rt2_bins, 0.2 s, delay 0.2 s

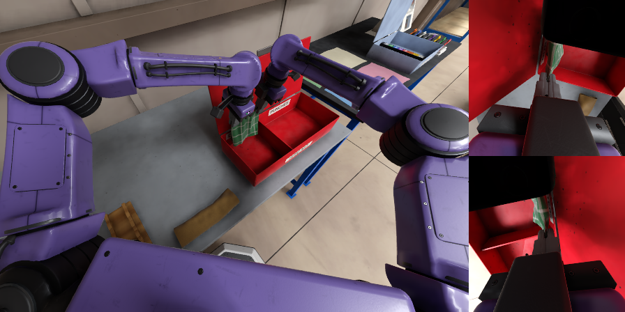R 619 -5 188, 9 23 -97, 68 70 23, 4. L 537 75 189, 19 14 -97, -68 -70 -23, 4. Base. Head 9 56. Camera 120 11 602, 55 8 -83, 15 -99 0

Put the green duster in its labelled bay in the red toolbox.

0 128 128 121 128 128 128 243 128 128 120 129 126 128 243 128 128 128 128 128
